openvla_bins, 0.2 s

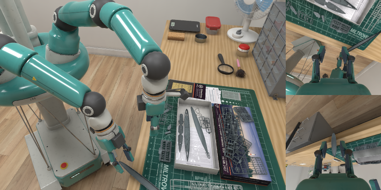R -61 222 659, 34 84 42, 62 -54 57, 40. L 29 98 657, -1 73 68, 17 68 -72, 50. Camera 1402, 0 -73 -69

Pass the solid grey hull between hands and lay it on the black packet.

128 128 128 128 128 128 106 133 123 129 128 155 152 133
